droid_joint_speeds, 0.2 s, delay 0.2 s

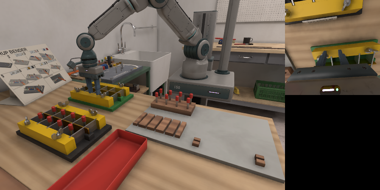R joints 29 44 -15 83 13 55 -45, 522 -367 87, -1 1 -100, -5 -100 -1, 38. Torso joints 504. Base. Camera 1043 166 371, -81 -43 -40, -46 89 -3

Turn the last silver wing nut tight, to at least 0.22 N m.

[-0.05, -0.16, 0.09, 0.29, -0.09, -0.18, -0.26, 0.66, 0.000, 0.000, 0.000, 0.00]
